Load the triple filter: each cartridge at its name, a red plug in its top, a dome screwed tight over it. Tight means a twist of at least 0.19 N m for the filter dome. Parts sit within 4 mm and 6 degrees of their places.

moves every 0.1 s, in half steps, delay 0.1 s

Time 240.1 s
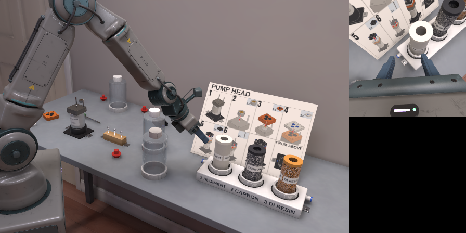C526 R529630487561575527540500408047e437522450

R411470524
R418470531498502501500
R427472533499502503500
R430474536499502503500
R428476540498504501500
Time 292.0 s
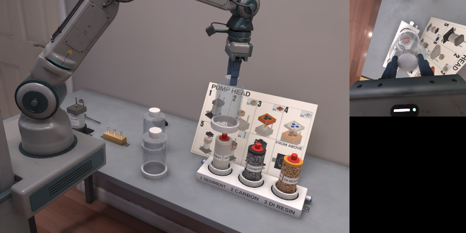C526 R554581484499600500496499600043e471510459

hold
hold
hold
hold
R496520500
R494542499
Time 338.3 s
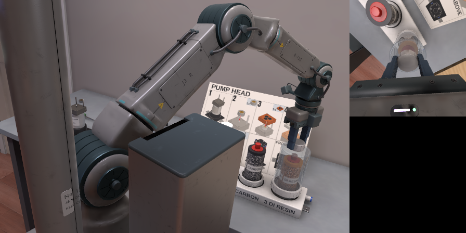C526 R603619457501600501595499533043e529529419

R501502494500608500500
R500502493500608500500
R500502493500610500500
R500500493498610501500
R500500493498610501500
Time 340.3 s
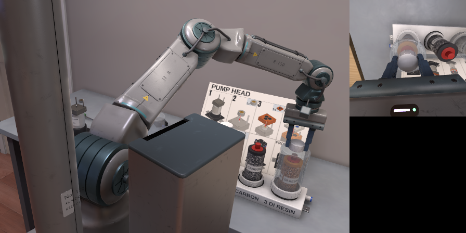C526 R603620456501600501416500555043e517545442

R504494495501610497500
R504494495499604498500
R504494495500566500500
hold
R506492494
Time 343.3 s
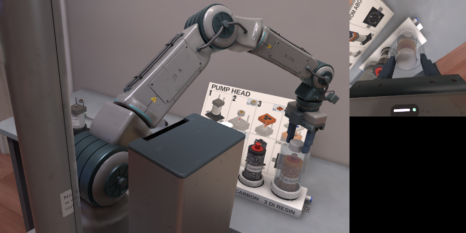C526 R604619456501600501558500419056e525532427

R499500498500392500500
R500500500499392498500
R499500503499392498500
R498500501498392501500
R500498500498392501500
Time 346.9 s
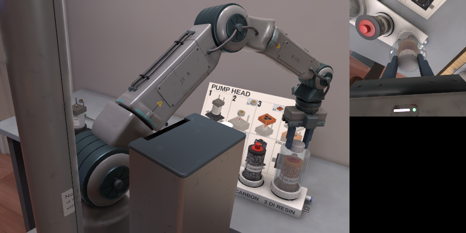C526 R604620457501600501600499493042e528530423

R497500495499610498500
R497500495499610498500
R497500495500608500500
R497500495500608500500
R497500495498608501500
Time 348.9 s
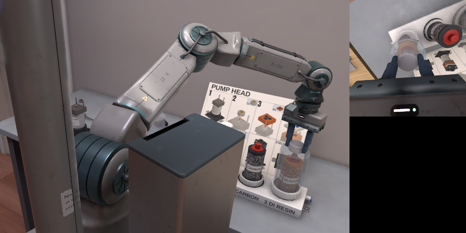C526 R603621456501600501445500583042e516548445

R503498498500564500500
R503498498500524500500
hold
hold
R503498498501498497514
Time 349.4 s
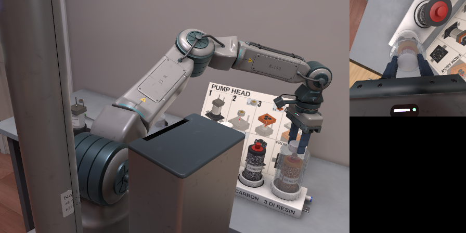C526 R603621456501600501481499598042e516550446

hold
R502498496
hold
R500500500500492500500
R500500500498454501500
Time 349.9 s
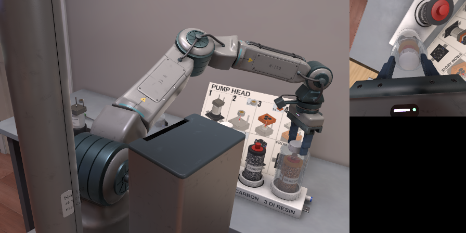C526 R604621456502600501480499598056e516549445

R500500500498414501500
R500498500500394500500
R500496500500390500500e504480488
R497496499500388500500
R500500500498388501500
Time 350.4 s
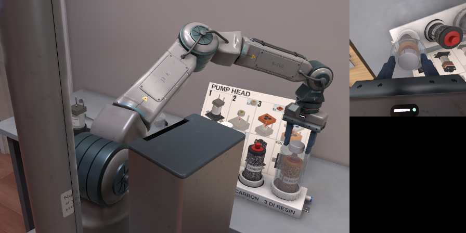C526 R604620456501600501414501550056e517544442

R500500500498390501500
R500500500500390500500
R497500499500390500500
R499500498500390500500
R500500500500390500500e508486483
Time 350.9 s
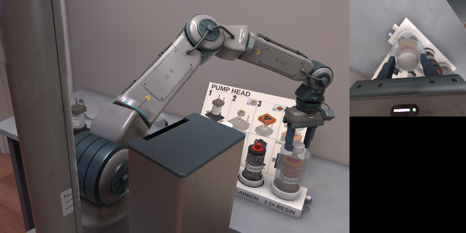C526 R603621456501600501413501451056e520538436

R500500500500390500500
R498498501498390501500
R500498500500390500500
R500500500500388500500
R497500499499390498500
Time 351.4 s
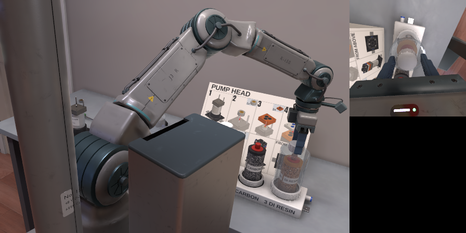C526 R604620456501600501497501400056e523534431

R500500500499390498500
R500500500498390501500
R500500500498390501500
R500500500500390500500
R498500501500390500500
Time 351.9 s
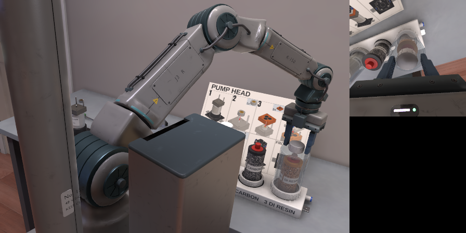C526 R604621456501600501584499446056e527531424

R498500501500390500500
R500498500500390500500e512494481
R500498500498390501500
R500500500498388501500
R500502500500388500500
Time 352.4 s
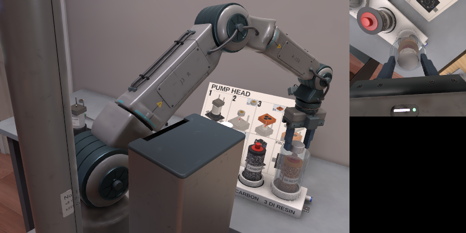C526 R603620456501600500589499545056e531529418

R499500498500390500500
R497500499500390500500
R498502501500390500500
R500504500500390500500
R500502500500390500500
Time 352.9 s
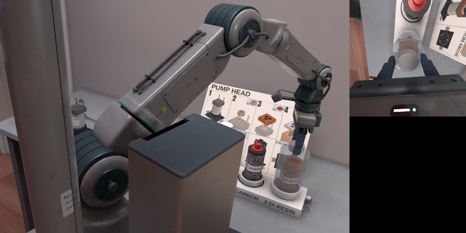C526 R603621456501600500507499600056e535528411

R500500500500398500500e522502467
R501500502500436500500
R500500500
R498500501500496500500
hold
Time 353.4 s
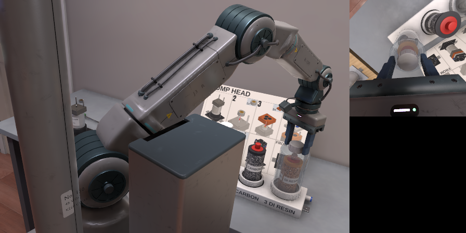C526 R603621456501600500450500586056e538529407

hold
R500500500500502500477
hold
hold
hold
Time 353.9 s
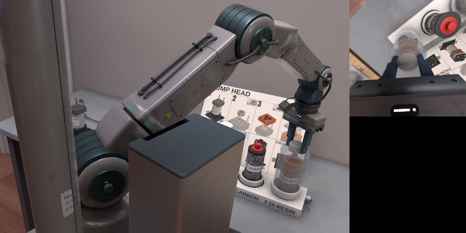C526 R604621456501600500450500587042e538529407

R498500501500506500500
R498500501500544500500e503500493
R498500501502586499500
R500500500502606499500
R500500500503608501500
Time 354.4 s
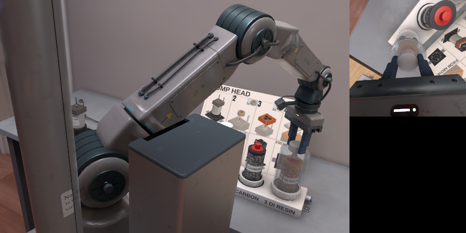C526 R604621456502600500490500599042e537529408

R500500500503608501500
R499500498502610499500
R499500498502610499500
R499500498502608499500
R499500498502608499500
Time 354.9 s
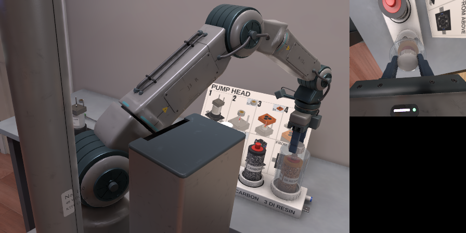C526 R604621456501600500579499561042e533529415

R499500498502610499500
R498500497502610499500
R498500497499608498500
R498500497499608498500
R498500497499608498500
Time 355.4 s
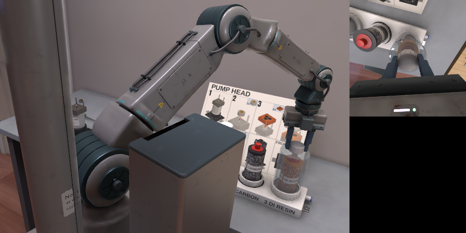C526 R604621456501600501593499464042e529530421

R498500497500608500500
R498500497500610500500
R498500497500610500500
R498500497500608500500
R498500497500608500500
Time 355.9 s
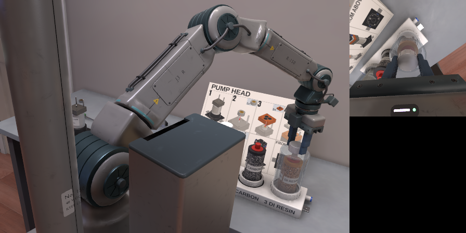C526 R604622456502600501518501402042e525533428

R498500497500608500500
R498500497500610500500
R498500497500610500500
R498500497502608499500
R499500498502608499500
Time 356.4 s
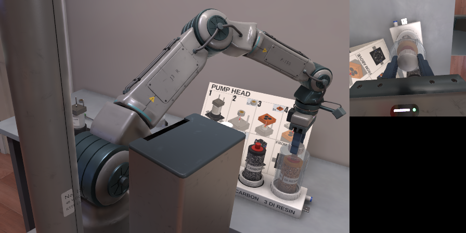C526 R604622456501600500426501433042e522537434

R499500498502608499500
R499500498502608499500
R499500498502600499500
R501500497502590499500
R501498497499580498500
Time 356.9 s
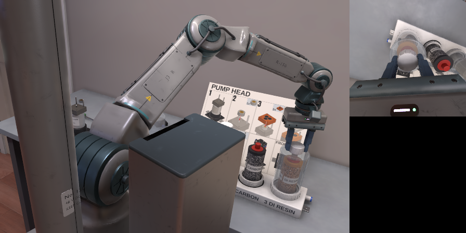C526 R603622456501600501403501523042e519541439

R501498497499572498500
R502498499500566500500
R501498497500562500500e492520517
R502498499500558500500
R502498499499558498500
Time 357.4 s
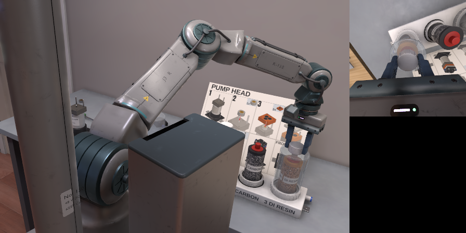C526 R603622456501600501433500575044e518545442

R502500499499552498500
R501500497500542500500
R502500496500532500500
R502500496500524500500
hold
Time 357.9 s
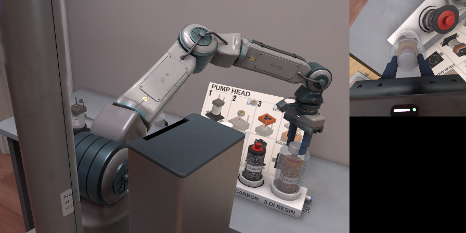C526 R603622456501600501464499593043e517547444

hold
R502500496499504498523
hold
hold
hold
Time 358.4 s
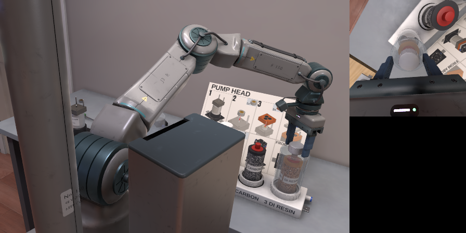C526 R604622456501600501468500595066e517547444

hold
R498500501
hold
hold
hold
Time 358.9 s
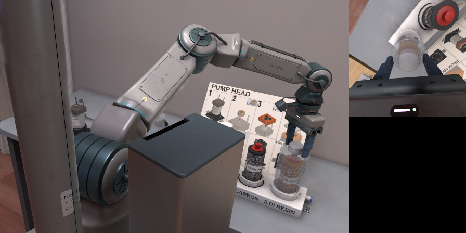C526 R603622456501600500468500595066e517547444

R495480503
R488458507500498500500
R468446520500486500500
R446448534500470500503
R424458549500450500500e434462508
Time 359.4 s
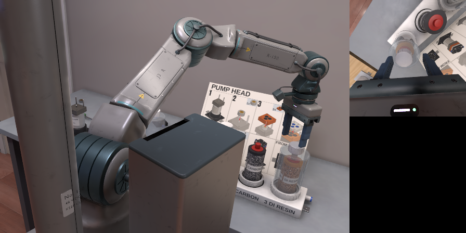C526 R597612460502600501457500591069e510540444

R411474555500434500500e428464509
R408488557498422501500
R408498557498416501503
R408504557498412501500
R407506559498406501500
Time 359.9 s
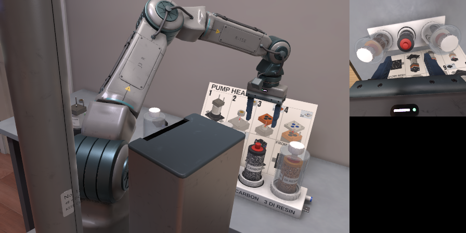C526 R573609476501600501408501539072e492531445

R409506558500404500500
R411508555500402500500
R411508555498402501500
R413508553498402501500
R414508555498402501500
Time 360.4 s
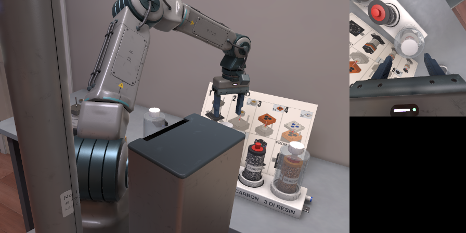C526 R549611492501600501413501451072e480525442

R413506553500400500500
R413508553500400500500
R411508555498402501500
R411510557498404501500
R409510558498404501500
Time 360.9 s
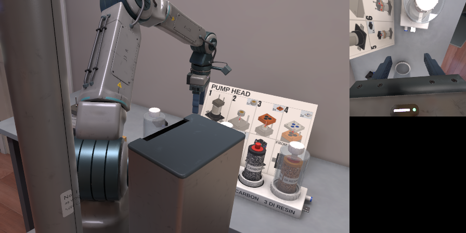C526 R525613507501600501487501401072e475523441

R408510557498408501500
R410510556500414500500
R413512556500422500500
R418514553500432500500
R428514544498446501500
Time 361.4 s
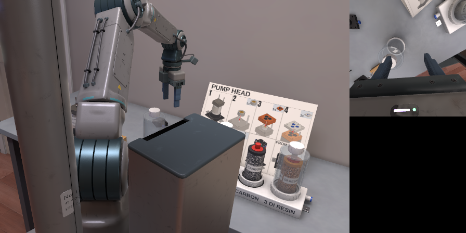C526 R501616523502600501560499420072e470528445

R442512536500460500500
R461514524500474500500
R474514516500486500500
R488508507501494502500
hold
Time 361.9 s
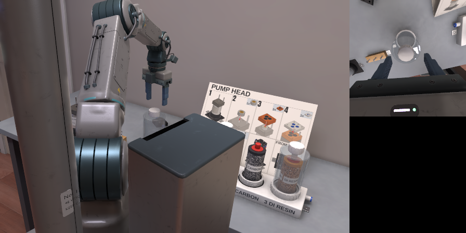C526 R491620529502600501577499436072e468533448

hold
R500500500
R500504500
R497524499e493510507
R496544498e493518511
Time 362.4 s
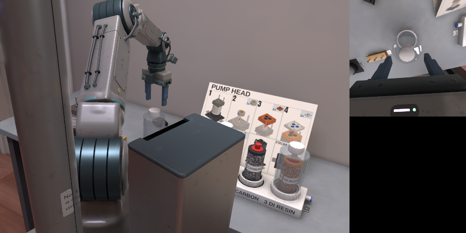C526 R491621529501600501577500436072e467533449

R497552499501500502500e497518511
R499544498
R499528498
R499518498
R500508500
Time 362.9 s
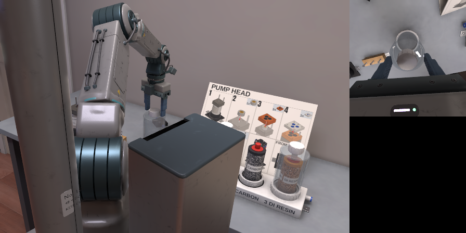C526 R490632529500600502577501436072e467537451

hold
R500498500500500500462
hold
R500500500
hold
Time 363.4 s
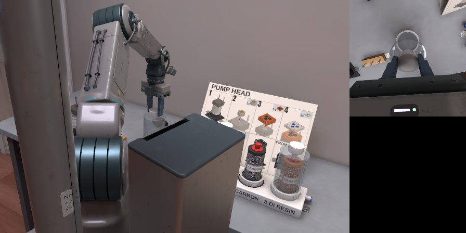C526 R490632529500600501577501436042e467537451

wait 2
R505480497
R510458494500498500500
R525434487500490500500
R537422477500478500500
R550418471500464500500
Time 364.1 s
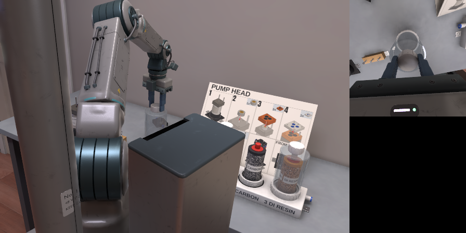C526 R494622527501600501580500440042e470530447

R558420464500454500500
R563424461498446501500
R564424463498442501500
R566426462500438500500
R566426462500434500500
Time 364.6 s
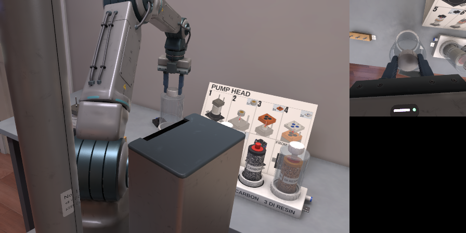C526 R510601517500600501599500484042e480518436

R566426462500430500500
R565426465500428500500
R567426464500428500500
R567426461500426500500
R569432460500424500500
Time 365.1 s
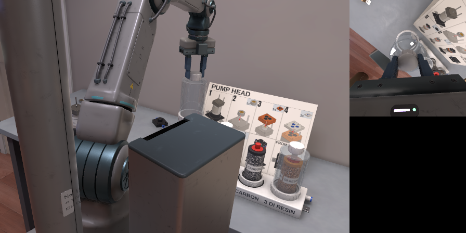C526 R528581506500600501588499548042e491512426

R572438456500424500500
R577448453501426502500
R581458448500426500500
R585476443500428500500
R584490441502430499500
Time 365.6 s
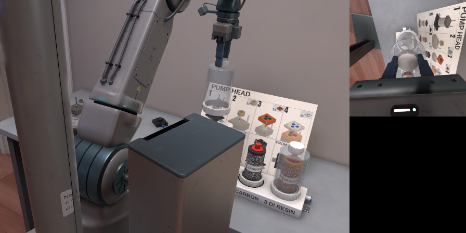C526 R549567493500600501536499593042e501510418

R584502439502432499500
R583512437500434500500
R579528442500440500500
R572546446500444500500
R557562455500450500500
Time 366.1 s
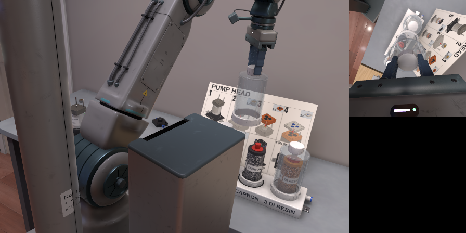C526 R571572476500600501477499597042e512510411

R543574467500458500500
R522578482500474500500
R506574491500488500500
R499572498
R497570499
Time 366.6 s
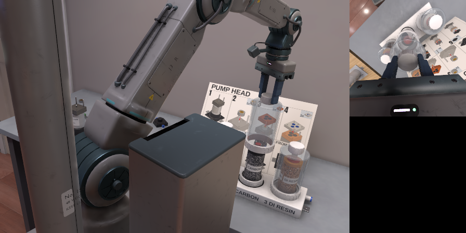C526 R579592470500600501452499588042e517513411

R500570500
R499570498
R499562498
R499550498
R497534499
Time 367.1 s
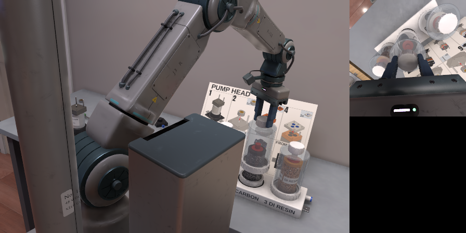C526 R579610470500600501452499588042e521517414

R497520499
R499510498
R500502500
hold
hold
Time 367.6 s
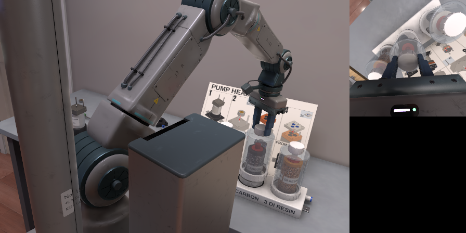C526 R579615470500600501452499588042e521518414

R498504501
R498510501
R498514501
R497514499
R497514499e510504496
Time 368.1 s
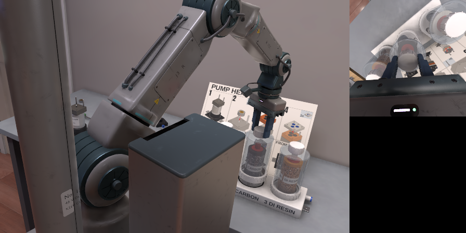C526 R578618470500600501452499588042e522519415

R500512500e513506494
Re507504496
hold
hold
hold
R500508500500544500500
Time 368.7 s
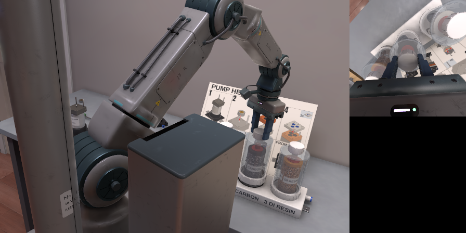C526 R578619470500600501452499588042e523520414

R500508500500588500500
R500506500500608500500
R500506500500610500500
R500506500498610501500
R502506499498610501500
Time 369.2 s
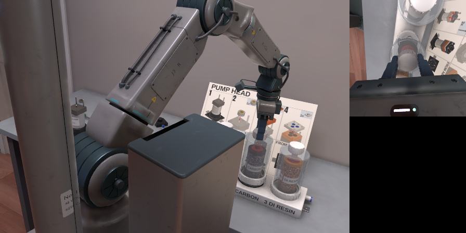C526 R578619471500600502541498591042e518520420

R501506497498610501500
R501506497498610501500
R501506497498610501500
R500504496497610502500
R500504496497610502500
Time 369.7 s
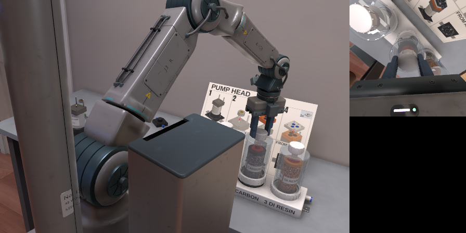C526 R578619471501600502599499514042e513521426

R500504496497610502500
R500504496499610503500
R500504496499610503500
R500504496499610503500
R497502495499610503500
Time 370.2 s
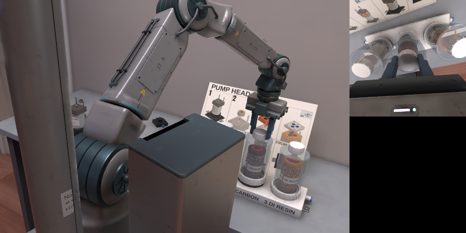C526 R579619471501600501564500423042e507524432

R497502495499610503500
R498502497499610503500
R498502497501610502500
R498502497500610500500e478522530
R498500497500610500500
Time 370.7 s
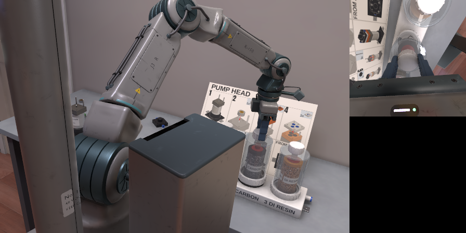C526 R579619470500600501469501405042e502529439

R498500497500610500500
R498500497500610500500
R499500498498608501500
R501500497498608501500
R501498497498608501500
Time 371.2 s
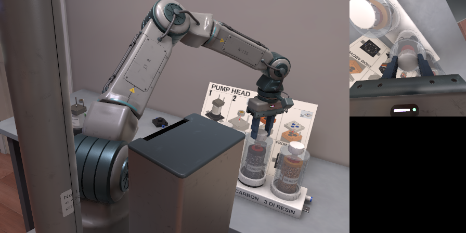C526 R578620470500600501403501477042e498535445

R501498497498608501500
R501498497500608500500e486530523
R501498497500608500500
R502498499500608500500
R502496499500610500500
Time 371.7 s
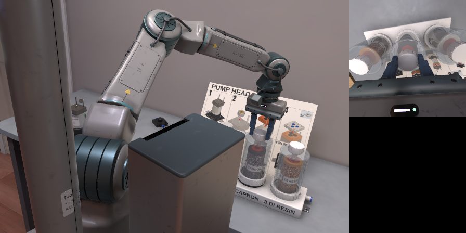C526 R578620470500600501429499570042e494542451

R503496498500602500500
R503496498500564500500
hold
hold
hold
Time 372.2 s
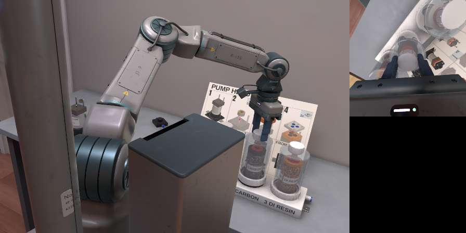C526 R578620471500600501470499595042e493545453

R502498496500500500514
hold
hold
hold
R500500500500476500500e500500500
R500500500500432500500
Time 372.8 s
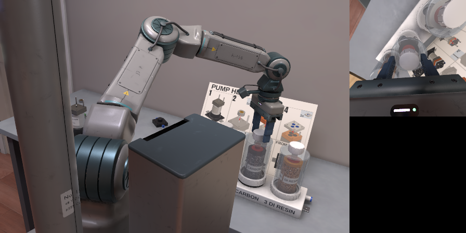C526 R578620470500600501468499595056e493545452

R500498500500402500500
R498496501500392500500
R498496501502392499500e508474483
R498498501502392499500
R499500498500392500500
